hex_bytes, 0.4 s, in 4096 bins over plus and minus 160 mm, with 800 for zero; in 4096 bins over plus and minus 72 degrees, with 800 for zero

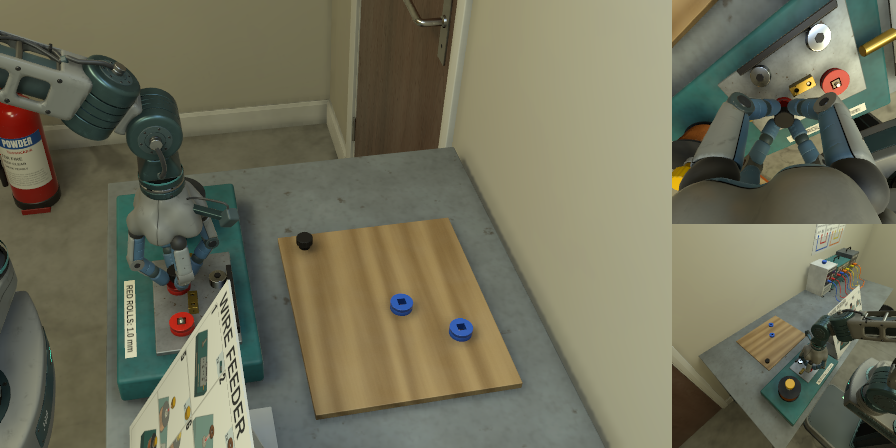R -215 865 845, 1 100 0, -91 0 -42, 21, tips 0 -20 157, 20 0 157, 0 21 158, -20 0 157. Base. Camera 959, 1 67 74, 100 -2 0

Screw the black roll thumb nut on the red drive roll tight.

7FD8067F77FE7FC603CB980076181A8BF8008318068CD832737800833800800800
